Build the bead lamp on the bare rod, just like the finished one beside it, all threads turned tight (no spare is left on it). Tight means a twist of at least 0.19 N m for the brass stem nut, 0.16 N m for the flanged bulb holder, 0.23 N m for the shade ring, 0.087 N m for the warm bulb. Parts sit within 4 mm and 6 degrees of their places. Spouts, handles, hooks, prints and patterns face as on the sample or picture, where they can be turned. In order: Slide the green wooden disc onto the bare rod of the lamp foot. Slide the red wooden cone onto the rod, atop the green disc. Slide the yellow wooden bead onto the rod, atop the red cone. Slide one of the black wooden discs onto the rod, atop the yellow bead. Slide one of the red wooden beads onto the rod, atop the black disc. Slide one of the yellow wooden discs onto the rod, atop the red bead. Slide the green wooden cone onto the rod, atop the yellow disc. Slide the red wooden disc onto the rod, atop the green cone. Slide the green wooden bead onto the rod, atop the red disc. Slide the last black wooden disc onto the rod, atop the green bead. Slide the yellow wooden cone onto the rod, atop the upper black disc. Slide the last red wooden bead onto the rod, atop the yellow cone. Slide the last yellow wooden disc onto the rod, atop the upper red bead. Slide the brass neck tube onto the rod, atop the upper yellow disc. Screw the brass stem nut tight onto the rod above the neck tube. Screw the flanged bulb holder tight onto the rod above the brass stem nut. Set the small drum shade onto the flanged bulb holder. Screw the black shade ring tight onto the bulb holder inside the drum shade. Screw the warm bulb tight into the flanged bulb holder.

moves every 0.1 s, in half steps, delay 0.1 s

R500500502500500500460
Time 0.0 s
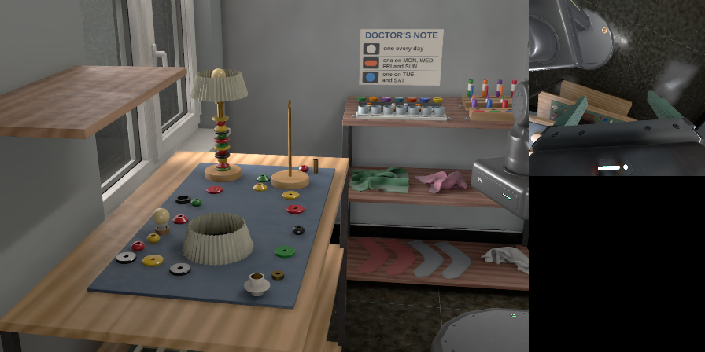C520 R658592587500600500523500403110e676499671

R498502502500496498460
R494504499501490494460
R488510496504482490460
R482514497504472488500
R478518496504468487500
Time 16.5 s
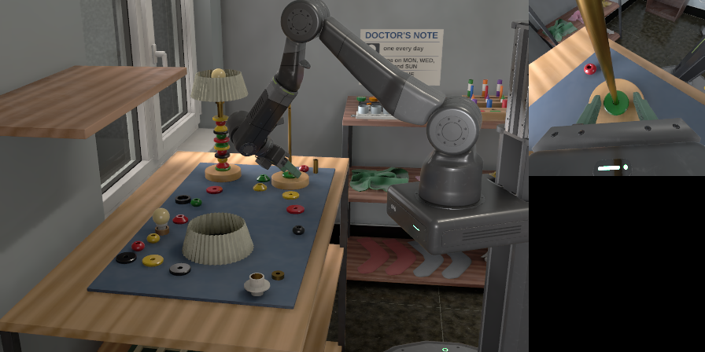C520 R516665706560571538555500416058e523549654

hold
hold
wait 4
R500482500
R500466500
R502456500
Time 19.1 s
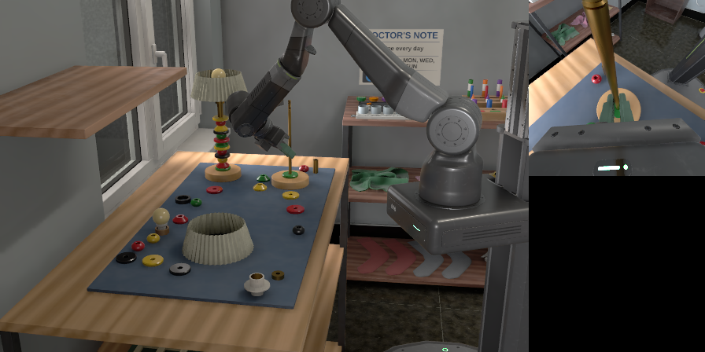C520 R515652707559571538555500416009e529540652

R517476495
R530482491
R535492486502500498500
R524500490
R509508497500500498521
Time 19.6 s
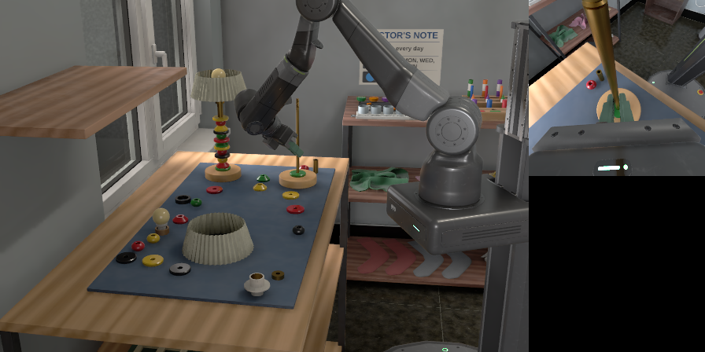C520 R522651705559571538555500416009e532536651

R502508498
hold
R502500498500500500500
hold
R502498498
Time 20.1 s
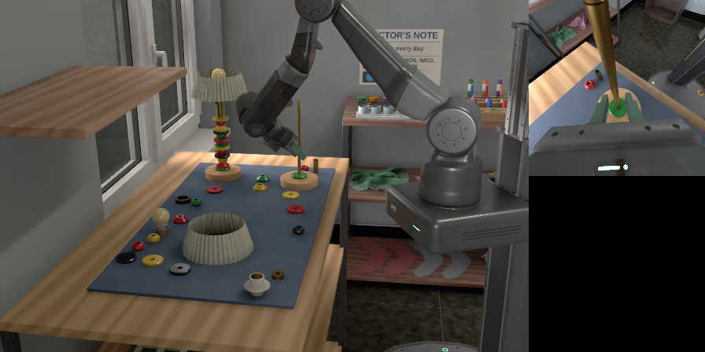C520 R522652705559571538555500416030e531537651

hold
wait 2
R486492487
R469486477500500500528
R464486472500506500500
R470490473500514500500
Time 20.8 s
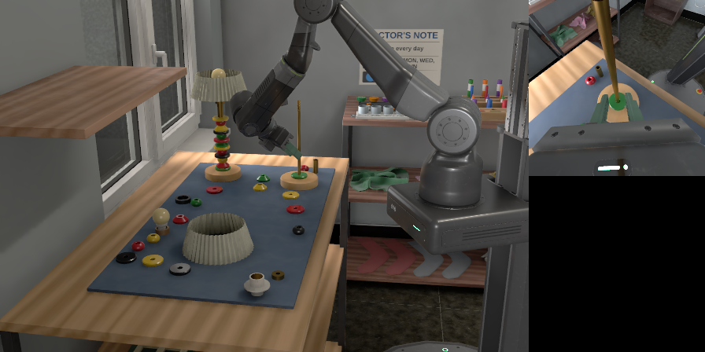C520 R516650701560571537553499415036e530538648

R475498467500526500500
R478504460500534500500
R477508456500538500500
R473508453500538500500
R470510450500538500500
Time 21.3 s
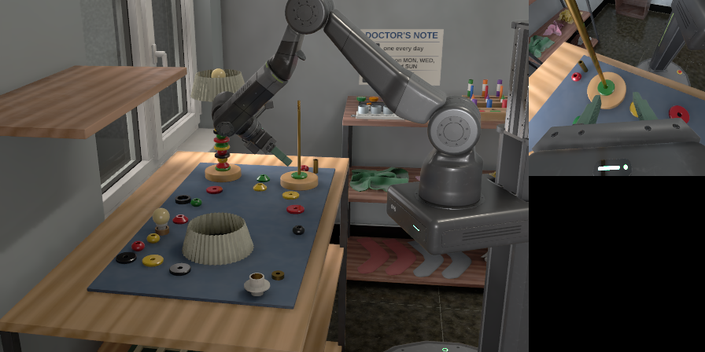C520 R509651690569571517525500403058e524544647

R470510448500538500500
R466510450500538500500
R464510449500538500500
R464512451500538500500
R461512453500538502500
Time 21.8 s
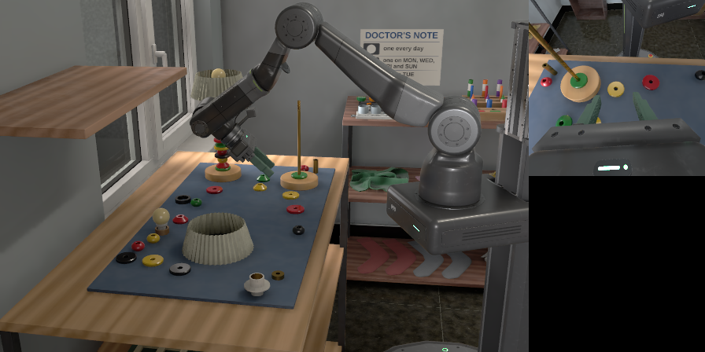C520 R497655675570570489485500401058e518553647

R459510453500538502500
R457508452500538500500
R457510454500538500500
R455510456500538500500
R452510457500538502500
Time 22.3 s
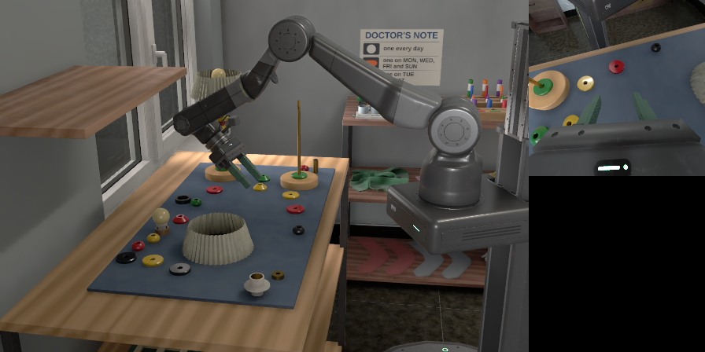C520 R484658663562571466451501413058e514560648

R450508459500538502500
R448508461500538500500
R446508460500538500500
R442508462500538502500
R439506463500538502500
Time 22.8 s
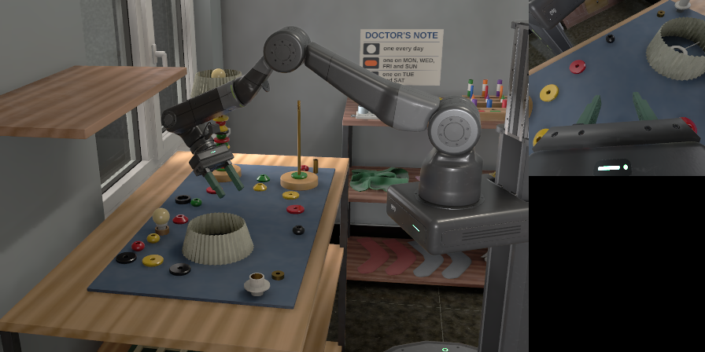C520 R470661653548571448426501433058e511566649

R439506465500538502500
R435508465500538502500
R431506466500538500500
R428504468500538500500
R432504472500536502500
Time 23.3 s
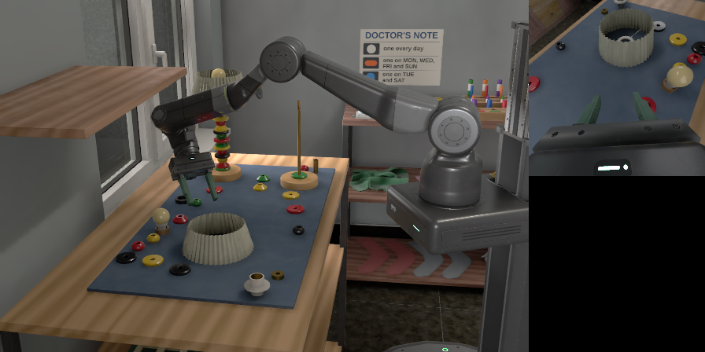C520 R451663644526571434407501464058e509573649

R439502476500532502500
R456502482500522502500
R473500489500512502500
R489498494500506502500
hold
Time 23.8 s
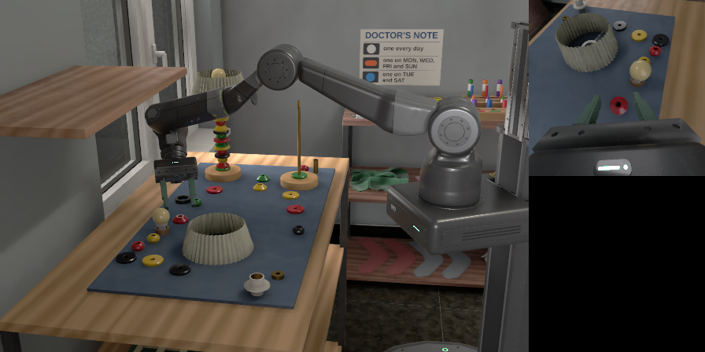C520 R440664640513570430402500481058e508576648

hold
hold
hold
R502508498
R502520498
R502530498
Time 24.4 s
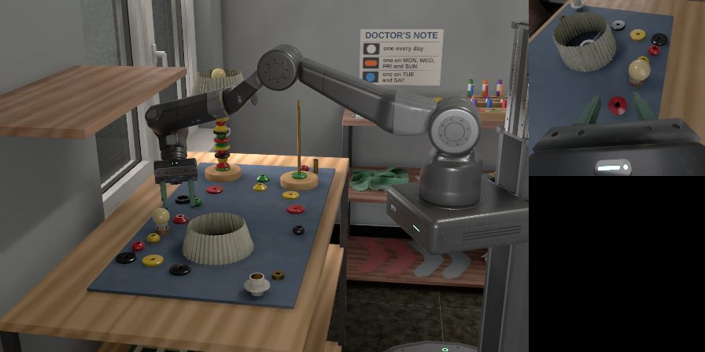C520 R440667640513570430402500481058e507577648

R504534499
R504526499
R502514498
R502506498
hold
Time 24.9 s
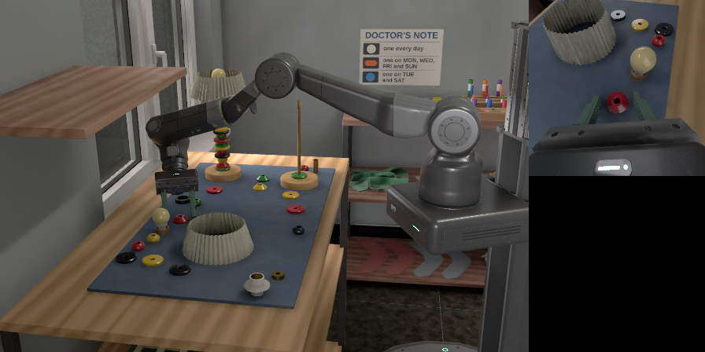C520 R441672640513570430402500481058e506581648

R502498498500500500476
hold
hold
hold
hold
hold
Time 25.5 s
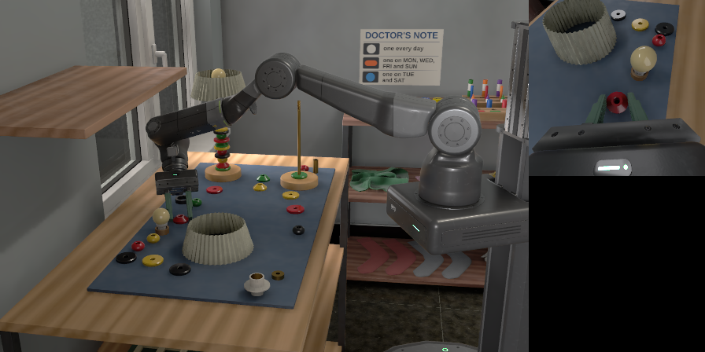C520 R441672640513570430402500481038e506581648

hold
R502498498500500500494
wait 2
R508496501502494500500
R518494503502486500500
R541486511500476500500
R561482521500468500500
R575478527500464500500
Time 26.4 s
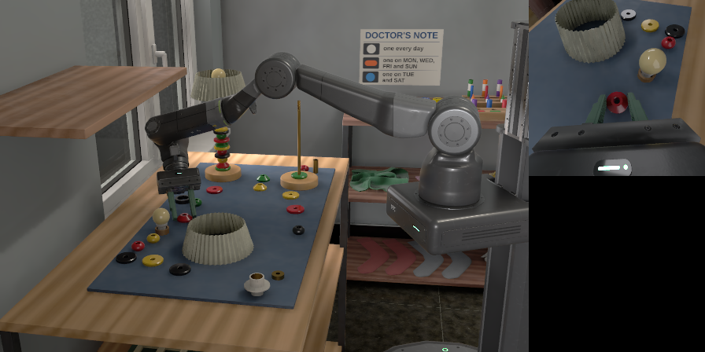C520 R449670642525571434406500465038e507578648

R580476528500462500500
R582472532500462500500
R579470534500462498500
R577468535500462498500
R575468537500464500500
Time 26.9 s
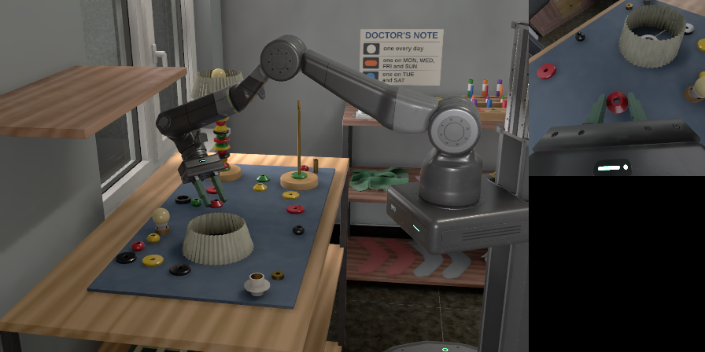C520 R468664650544571444422500438038e511567649

R572464541500464500500
R568462542502462498500
R564460541502462498500
R560460541500462500500
R557456544500462500500
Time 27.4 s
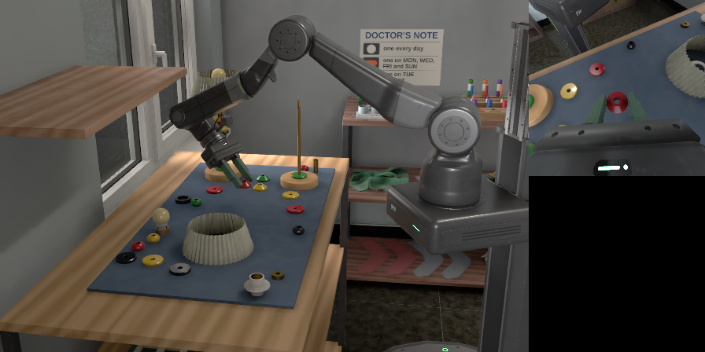C520 R488653663561571465451499413038e517555648

R553454546500462500500
R549452545500464500500
R547450545502464498500
R545448544502462498500
R541446543500462500500
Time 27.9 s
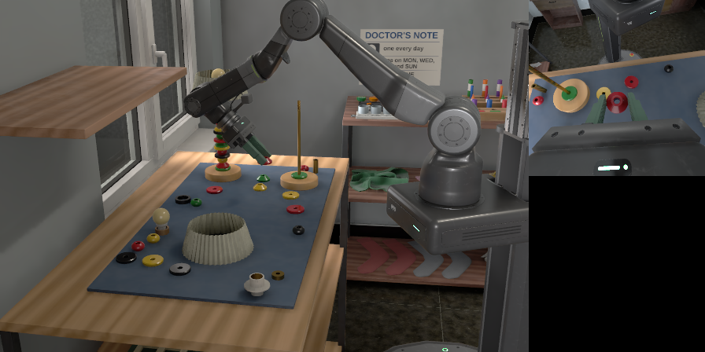C520 R501640676570571489484500401038e525543646

R537442545500464500500
R535440546502464500500
R531438546502464500500
R529434545500464500500
R525432547500464500500
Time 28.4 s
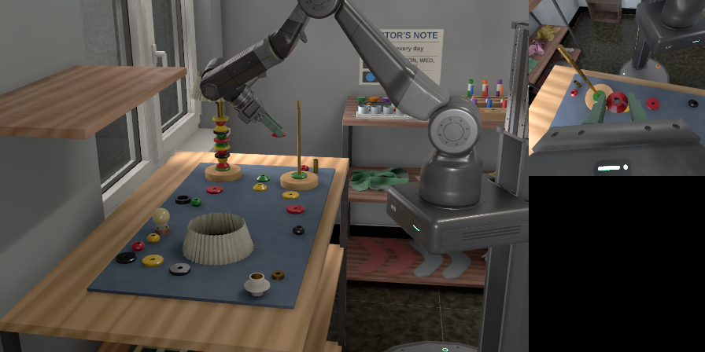C520 R509625688570571511515500401038e536530644

R523430546500464498500
R519434542502466500500
R516440537502472500500
R512456524500480500500
R508474513500488500500
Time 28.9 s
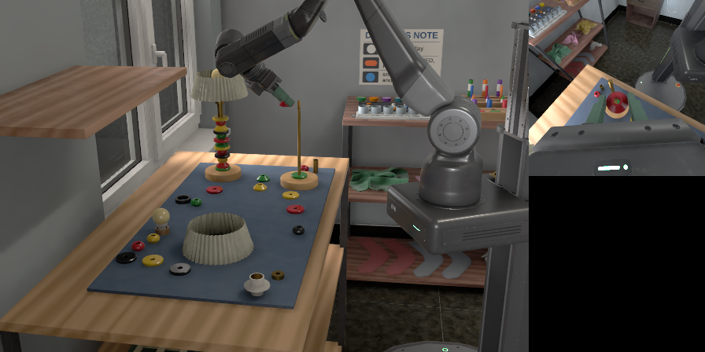C520 R514607700563571532546500411038e547521642

R505488505
hold
R502498498
hold
R502498498
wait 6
R521500506
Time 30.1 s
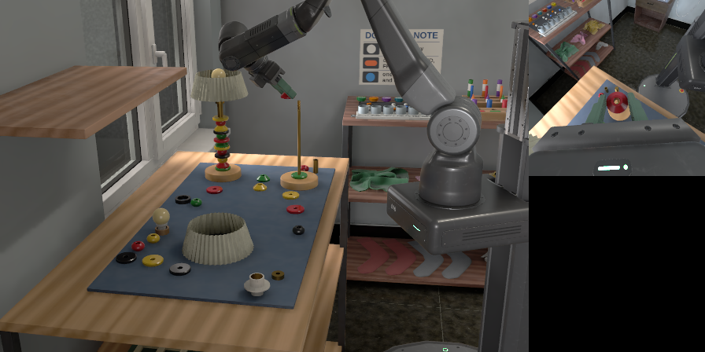C520 R514606701562571533547500412038e548520642

R540502515
R540502517
R530504513
R517510507
R506512501
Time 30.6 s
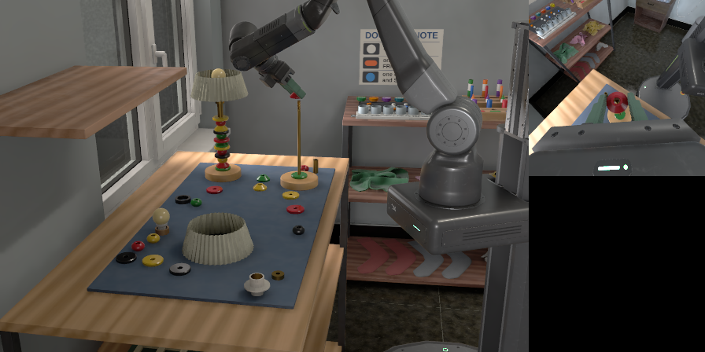C520 R522607705562571533547500412038e552518644

R502516498
R502522498
R503542496
R503564496
R500586498
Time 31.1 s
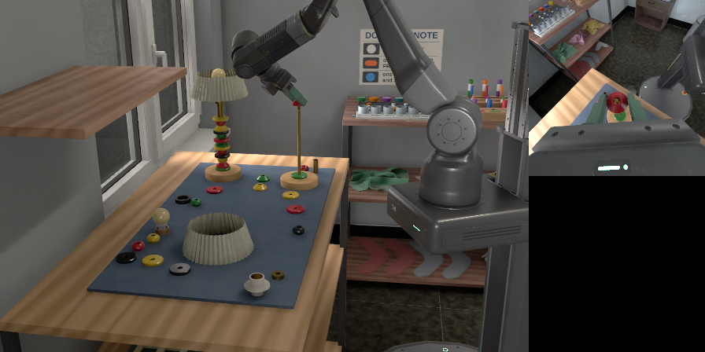C520 R522615705562571533547500412038e547521646

R501598496
R501602496
R503602496
R503602496
R501600496
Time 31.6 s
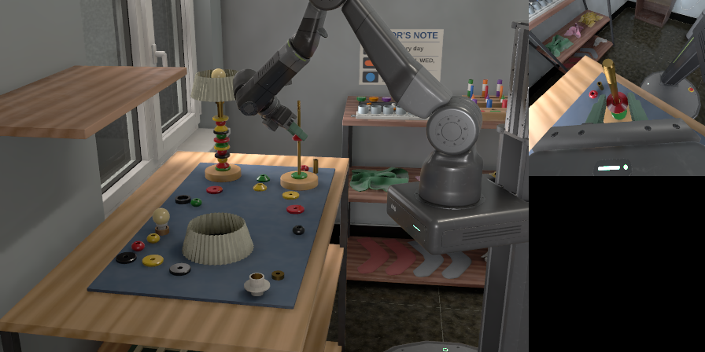C520 R522643705563570533547500412038e534534651

R501590496
R503576496
R503552496
R503530496498500500513
R503512496
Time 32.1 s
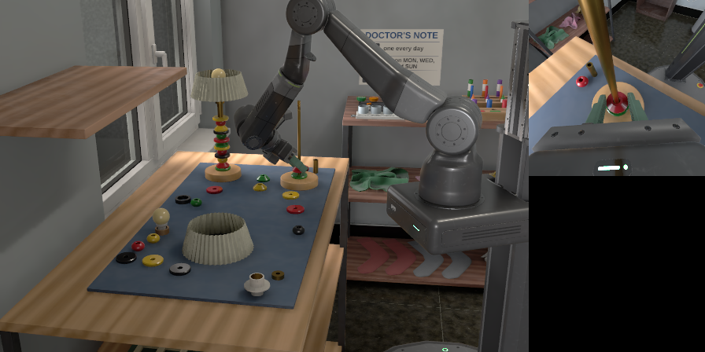C520 R522664705562570534548500412038e525546654

hold
R503498496500500502500
R500498500
hold
hold
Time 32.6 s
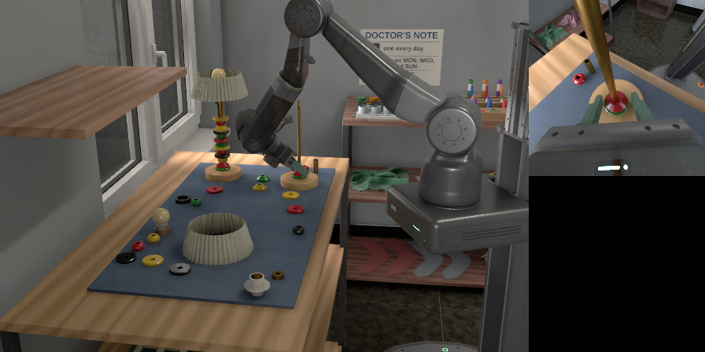C520 R522664704562571534548500412051e525546654

hold
hold
hold
R502498500
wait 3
R486492489
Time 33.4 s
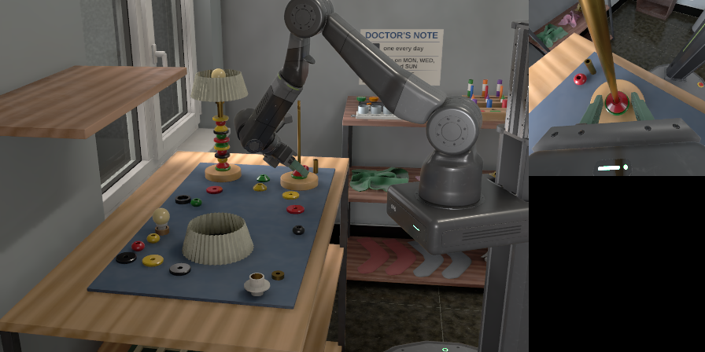C520 R522664705562571534548500412051e525546655

R465486480
R441484466500498500500
R423484454500494500500
R413490449500490502500
R414496445498490502500
